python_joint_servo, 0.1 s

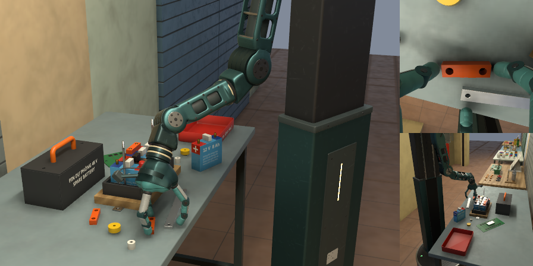R joints -84 4 71 27 -42 139, 83 362 802, -2 -2 -100, 35 -94 1, 80, tips 0 -47 153, 42 24 152, -43 25 153. Torso joints 841. Base. Camera -842 1039 1450, 71 -62 -35, -66 -75 0
arm.servo_j([-1.466, 0.068, 1.232, 0.467, -0.725, 2.429])
arm.gripper.move(0.080)
arm.move_thumb(0.000, -0.047, 0.153)
arm.move_index(0.042, 0.024, 0.152)
arm.move_middle(-0.043, 0.025, 0.153)
torso.move(0.841)
base.move(0.000, 0.000, 0.000)

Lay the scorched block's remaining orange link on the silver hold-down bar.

arm.servo_j([-1.456, 0.028, 1.388, 0.417, -0.830, 2.498])
arm.gripper.move(0.079)
arm.move_index(0.041, 0.024, 0.152)
arm.move_middle(-0.042, 0.025, 0.153)
